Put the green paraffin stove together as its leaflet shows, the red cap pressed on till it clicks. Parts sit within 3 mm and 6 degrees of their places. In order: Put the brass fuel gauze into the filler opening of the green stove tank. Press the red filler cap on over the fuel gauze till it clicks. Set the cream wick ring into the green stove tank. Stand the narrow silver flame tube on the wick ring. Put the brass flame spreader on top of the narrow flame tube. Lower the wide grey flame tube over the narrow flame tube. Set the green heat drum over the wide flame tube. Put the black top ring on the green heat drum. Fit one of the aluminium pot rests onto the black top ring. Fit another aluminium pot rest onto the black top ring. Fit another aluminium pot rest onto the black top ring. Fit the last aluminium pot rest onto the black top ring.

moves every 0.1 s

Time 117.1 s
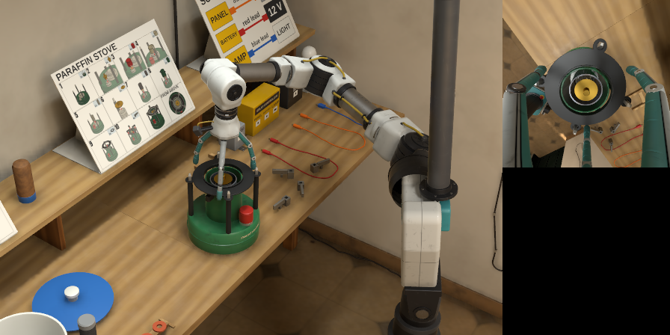C537 R493830687495600503508497600174t500407700i581547700m420548700e563780739

R501482509502500509500t500505500i496497500m507495500
R503485511502500510500t500504500i496498500m503498500e521495513
R505488512503500511500t500509500i492495500m506496500
R507490511503500511500t500509500i496498500m503498500
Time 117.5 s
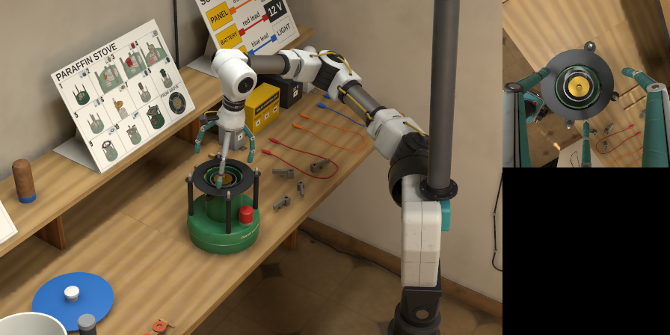C537 R493825691484599506508495600157t500415700i573542700m427542700e569778742

R509491512503500511500t500511500i494497500m507496500
R510492513503500510500t500504500m508495500
R513492514502500509500t500504500i492495500m508495500
R515493514502500507500t500504500i497498500m503499500
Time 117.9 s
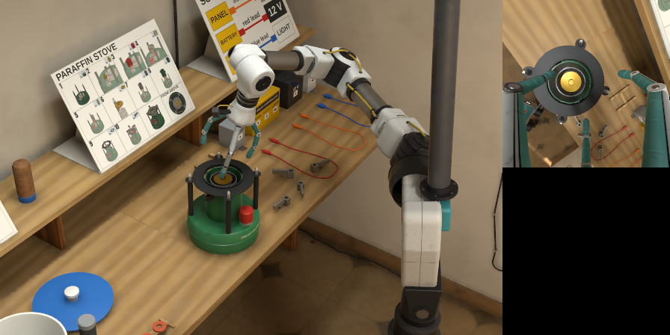C537 R495822697471595509508493599138t500424700i566539700m436537700e578779747

R513494512501500505500i497498500m502499500
Ri497498500m503498500
R503497501t500509501i486492501m513492501
Rt500500499i500499500m499500500
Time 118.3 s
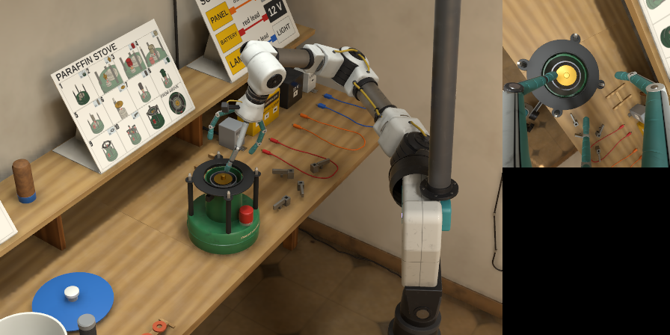C537 R498821700467594510509493599124t500430700i559534700m442533700e583780750

Rt500498499i503501499m496502499
hold
B500501497
B500504489
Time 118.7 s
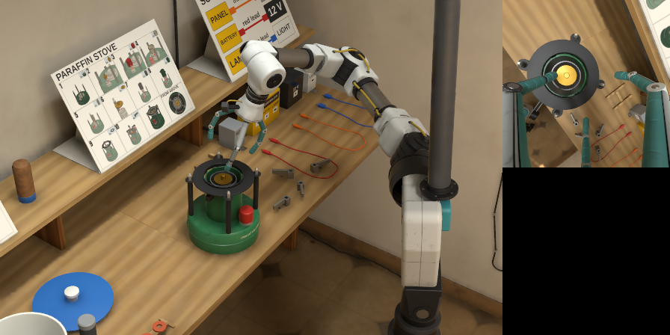C537 R498821700467594510509493599130t500429699i562535699m438535699e584780750

B501509476
B502514464
B503519452
B503522443
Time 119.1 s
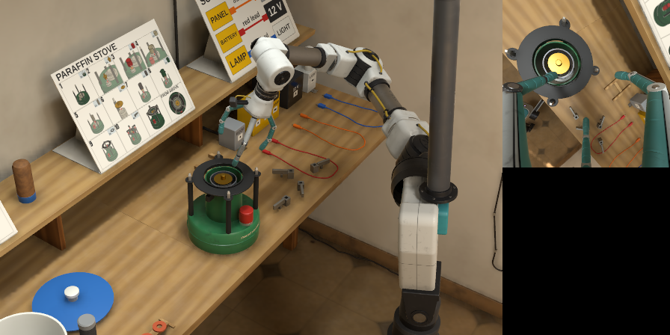C537 R506821708469594513519493598130t500429699i562535699m438535699e596780748

B503525434
B504527428
B505529424
B505529422
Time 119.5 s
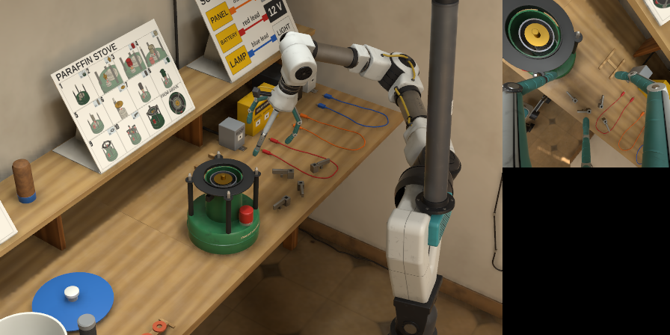C537 R525820719472594519539493592130t500429699i562535699m438535699e621780740

B504529423
B504528425
R501499499 B504527430
B504524437
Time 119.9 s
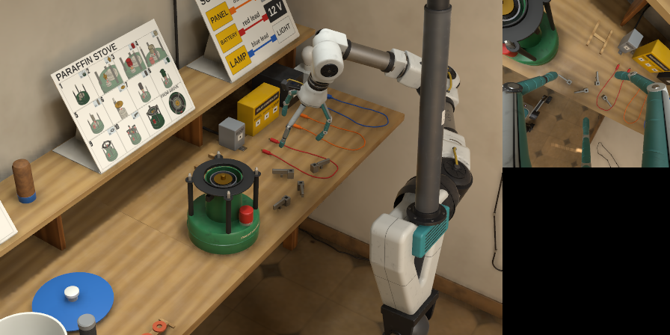C537 R547820727477594525558493581130t500429699i562535699m438535699e646780726

B503520446
B502516456
B501512467
B501508479
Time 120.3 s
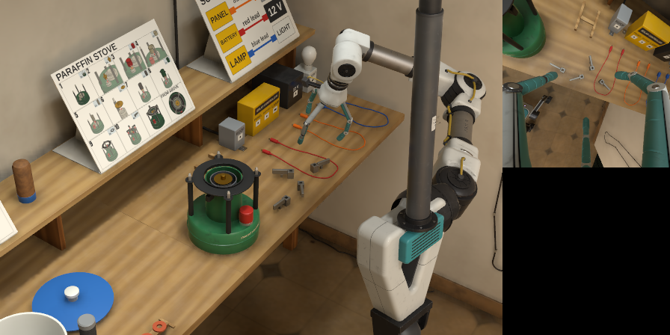C537 R562820729481594528569493572130t500429699i562535699m438535699e660780715

hold
hold
hold
hold
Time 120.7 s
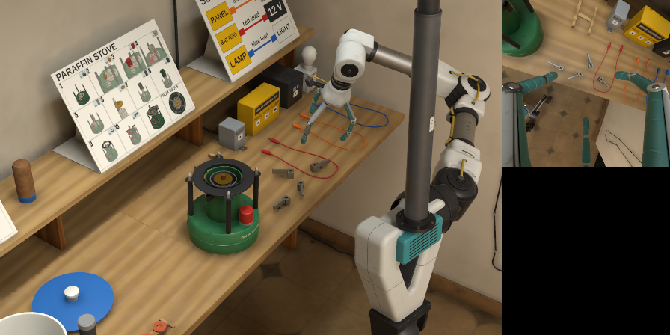C537 R563821730481594528570493571130t500429699i562535699m438535699e661780714

hold
R499500499t500502500i498500500m501500500
R500507504500501500500t500504501i495497501m504498501
R501516510499502501500t500511501i487493501m513493501
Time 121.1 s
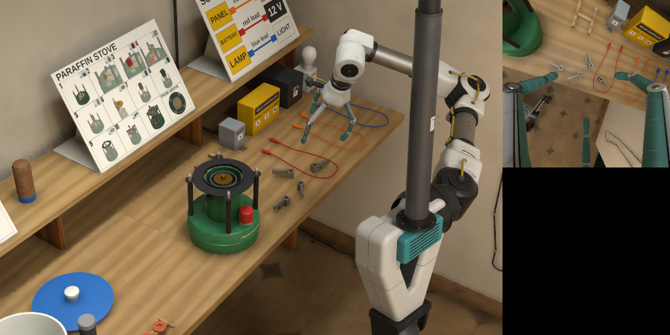C537 R563821730481594528570493571128t500430699i561535699m439535699e661780714

R502525517497503502500t500505500i496498500m504498500
R503531522496503503500t500505499i497498499m503498499
R503533524496504504500t500504499i497498499m503498499
R503532523496504504500t500507500i493496500m506496500
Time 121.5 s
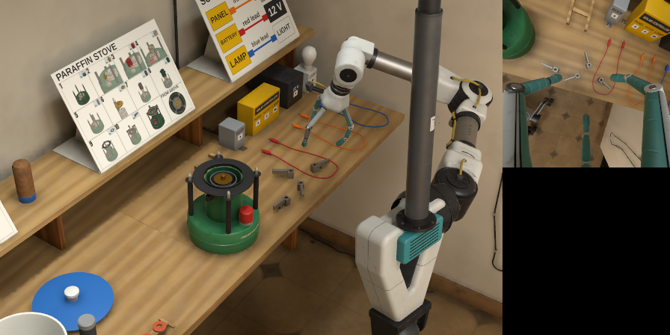C537 R564832737479595525573498569109t500439699i552530699m447530699e664785714

R503530521496505504500t500506500m509495500
R502529519496505503500t500508500i494496500m506497500
R502528519496505503500t500511500i491495500m508495500
R502527519496504503500t500512500i490494500m506497500
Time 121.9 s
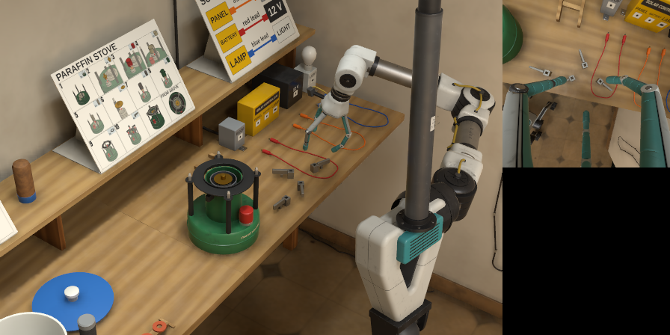C537 R565843745477595521577504564087t500450699i543525699m456525699e667790713

R502527519496504504500t500511500i490494500m509495500
R502527519496504504500t500503500i496498500m505497500
R502528520496505504500t500510499i487493498m515491498
R502529521496505503500t500504500i497498500m503498500e501508500
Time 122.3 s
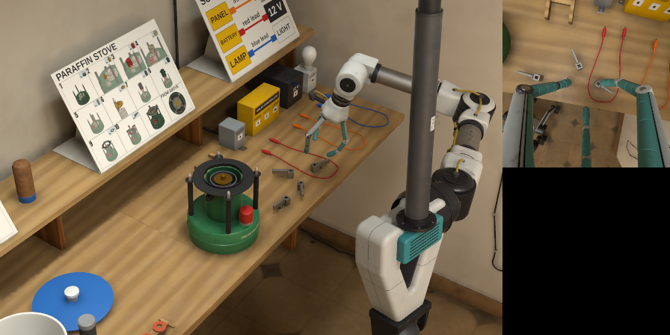C537 R565853752474595517579511560064t500461699i533519699m467519699e668794713

R502532523496505503500t500508501i494497501m504498501
R502533524497504503500t500510501i496498501m505497501
R502531522497503502500t500511500i491495500m510494500
R501526518498503502500t500505499i493496499m507496499
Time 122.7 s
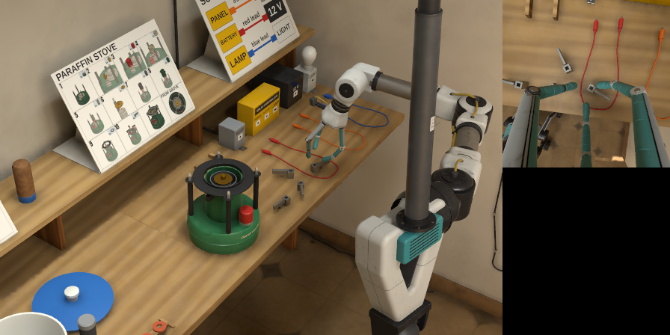C537 R566865760472595514582516555043t500474700i525514699m475514700e667797713

R500518511t500511497i484491496m515492496
R500512505t500501500i498499500m502499500
Rt500506499i494496498m508496498
Rt500495502i506503502m495503502
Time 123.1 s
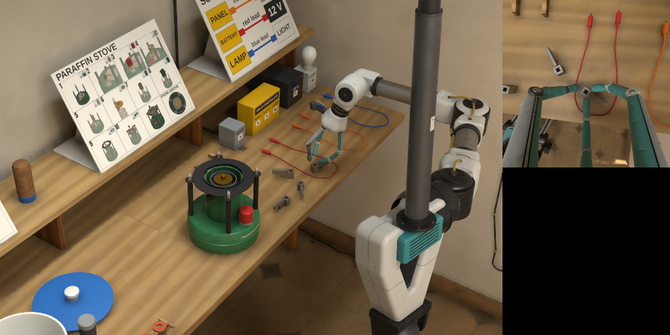C537 R566870764471595513583518553026t500480698i516509698m484510698e667800714

hold
Rt500496501
hold
R500499499
R501504498
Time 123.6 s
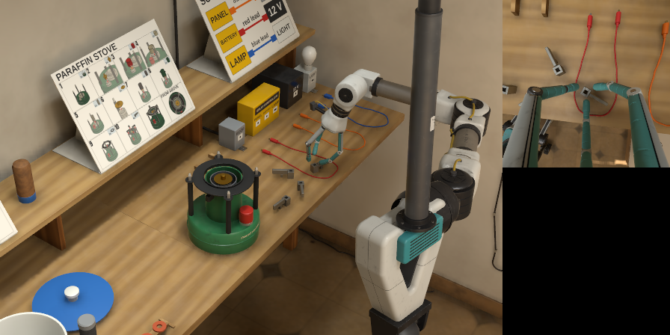C537 R566870764471595513583518553033t500477699i520511699m480512699e667800714

R502509497
R502513497
R501515498
R500516498
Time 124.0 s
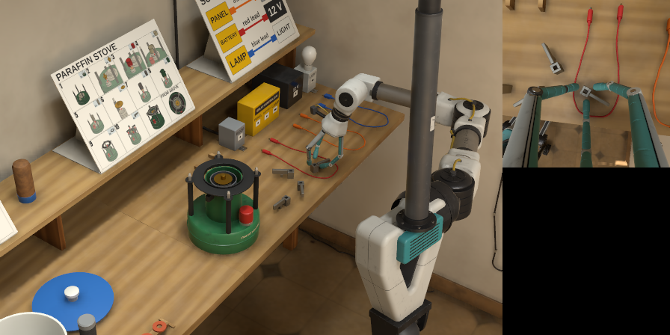C537 R566874763471595513583518553033t500477699i520511699m480512699e667801713

R500515498
R500510498
hold
hold
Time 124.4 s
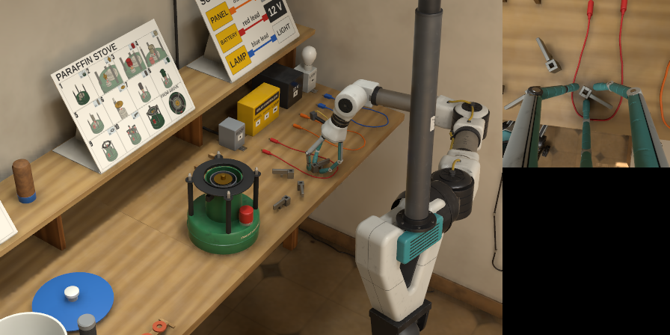C537 R566879763471595513583518553033t500477699i520511699m480512699e667802713

Rt500503500i498499500m502499500
Rt500505500i496498500m504497500
Rt500505500
Rt500505500i496498500m504497500
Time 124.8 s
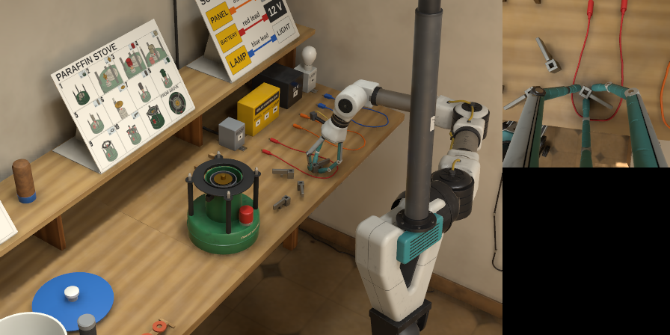C537 R566879763471595513583518553024t500482700i516509699m484509699e667802713

Rt500505500i496498500m504498500
Rt500501500i501500500m501500500
Rt500504498i495497498m505497498
Rt500507497i489494496m510494496
R500497499t500510497i485492495m514492495
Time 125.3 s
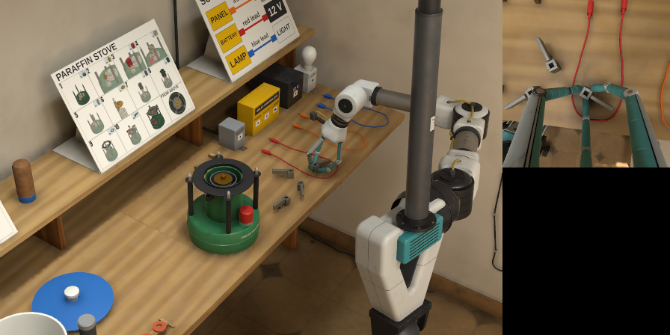C537 R566879763471595513583518553019t500485698i515508699m485508699e667802713

R500489499
R500480499m514494495
R499476498m514495495
R500480498
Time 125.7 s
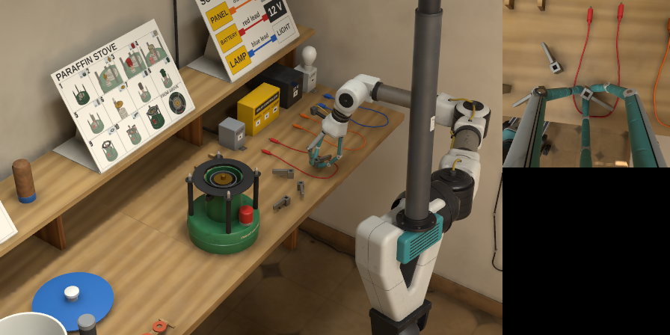C537 R566874763471595513583518553017t500487698i514508699m486507699e667801713

R500487498t500506498m514495495
hold
hold
hold
R492493493i486494495m514496495
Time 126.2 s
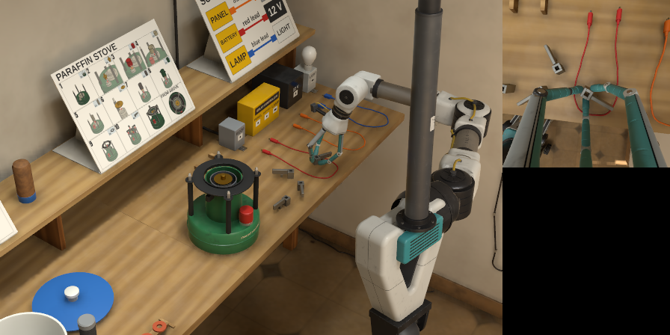C537 R566872763471595513583518553017t500487698i514508699m486507699e667800713

R484486486
R472477477500501499500
R464472471e476489508
R459467467499502499500e470486509
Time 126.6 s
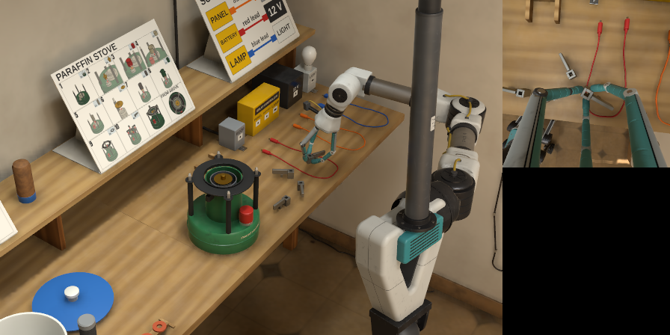C537 R558866757471595513583518552017t500487698i514508699m486508699e662798715

R456466464498503499500
R455465462498504499500i485495495m515496495
R454465462498505498500
R454465462498505498500
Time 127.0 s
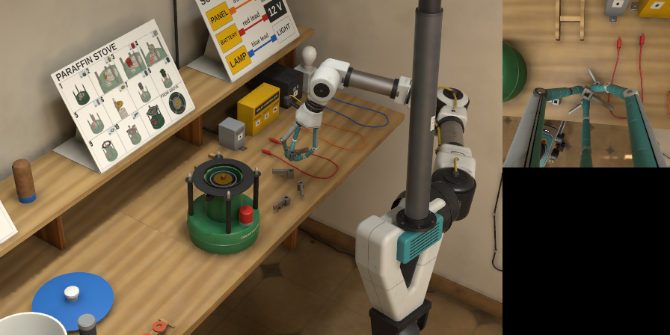C537 R543854745473596513586518548017t500487698i514508699m486508699e649793718

R455465462497506498500
R455464462497506498500
R455464463497506498500e449479499
R454465462498506497500e448476495
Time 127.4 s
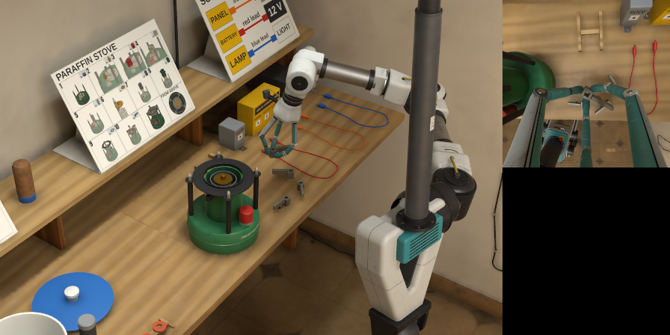C537 R527842732477597511589517541017t500487698i514508699m486508699e632787719

R454466462498507497500
R454466461498507498500t500504499i485495495m516496495
R454468461498507498500
R454470461498506498500
